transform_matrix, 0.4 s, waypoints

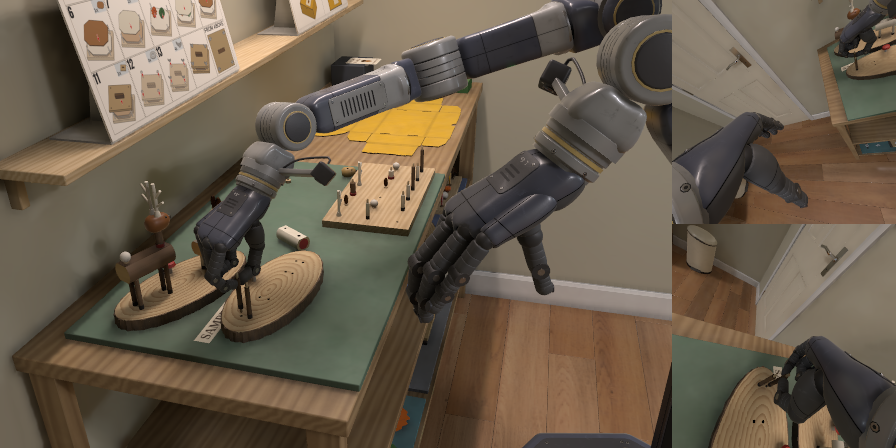R 665 131 76, 5 6 -100, 64 77 8, 0, tips 18 36 106, 19 54 108, 7 45 63, -10 43 56, -22 42 51. L 374 381 233, 0 0 -100, -99 -17 0, 96, tips 15 12 123, 21 -106 124, 4 -106 125, -13 -107 122, -28 -104 102. Base. Camera 475 897 565, 5 -89 -45, -100 -4 -3
right matrix: -0.768 0.638 0.051 0.665 0.640 0.766 0.061 0.131 0.000 0.080 -0.997 0.076; gripper: 0.000; thumb: 0.018 0.036 0.106; index: 0.019 0.054 0.108; middle: 0.007 0.045 0.063; ring: -0.010 0.043 0.056; little: -0.022 0.042 0.051
left matrix: 0.168 -0.986 -0.002 0.374 -0.986 -0.168 -0.004 0.381 0.004 0.002 -1.000 0.233; gripper: 0.096; thumb: 0.015 0.012 0.123; index: 0.021 -0.106 0.124; middle: 0.004 -0.106 0.125; ring: -0.013 -0.107 0.122; little: -0.028 -0.104 0.102
base: 0.000 0.000 0.000

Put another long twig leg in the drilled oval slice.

right matrix: -0.768 0.639 0.051 0.665 0.641 0.765 0.060 0.131 -0.001 0.079 -0.997 0.074; thumb: 0.018 0.039 0.104; index: 0.020 0.050 0.106; middle: 0.007 0.044 0.063; little: -0.021 0.041 0.051
left matrix: 0.168 -0.986 -0.002 0.374 -0.986 -0.168 -0.003 0.380 0.003 0.002 -1.000 0.234
base: 0.000 0.001 0.000
